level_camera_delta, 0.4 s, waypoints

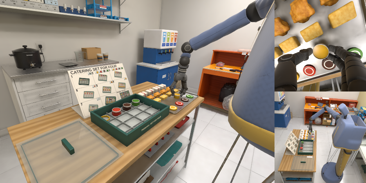R 338 429 1050, -8 100 -3, 95 9 30, 45, tips 0 -35 176, 15 33 178, -15 33 178. Base. Camera 471, 1 37 93, 100 -3 0

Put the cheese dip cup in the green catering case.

R497458499500501500485t500508498i500494499m500494499 B500500500
